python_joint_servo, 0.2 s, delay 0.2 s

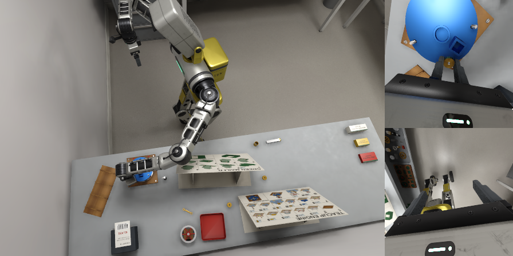R joints 114 59 -82 130 119 -103 76, 290 -200 330, 0 0 -100, -1 -100 0, 110. L joints 82 43 -99 58 93 -74 -160, 550 352 65, -1 0 -100, -8 100 0, 24. Torso joints 456. Base. Camera 346 657 1329, -16 -33 -93, -92 40 2
right.servo_j([1.995, 1.022, -1.425, 2.271, 2.079, -1.802, 1.330])
right.gripper.move(0.110)
left.servo_j([1.425, 0.744, -1.736, 1.019, 1.623, -1.297, -2.790])
left.gripper.move(0.024)
torso.move(0.456)
base.move(0.000, 0.000, 0.000)

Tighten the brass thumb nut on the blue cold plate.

left.servo_j([1.427, 0.744, -1.734, 1.018, 1.624, -1.301, -2.791])
left.gripper.move(0.039)
